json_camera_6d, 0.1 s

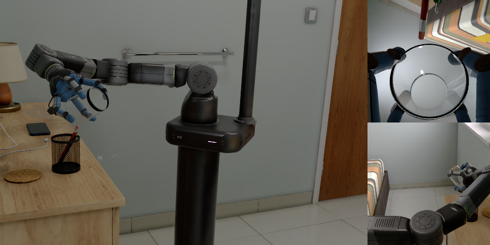R -264 -43 1286, 65 59 -48, 76 -56 33, 92, tips 0 -54 147, 47 2 146, 3 54 147, -52 -2 147. Camera 488, 4 -97 -25
{"arm": {"position": [-0.264, -0.043, 1.286], "rotation": [0.077, 0.583, 0.809, 0.755, -0.564, 0.335], "gripper": 0.092, "thumb": [0.000, -0.054, 0.147], "index": [0.047, 0.002, 0.146], "middle": [0.003, 0.054, 0.147], "ring": [-0.052, -0.002, 0.147]}}

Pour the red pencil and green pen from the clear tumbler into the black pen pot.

{"arm": {"position": [-0.252, -0.050, 1.272], "rotation": [-0.067, 0.565, 0.822, 0.803, -0.458, 0.381], "gripper": 0.077, "thumb": [-0.001, -0.048, 0.147], "index": [0.038, -0.004, 0.145], "middle": [-0.009, 0.033, 0.143], "ring": [-0.032, 0.011, 0.142]}}
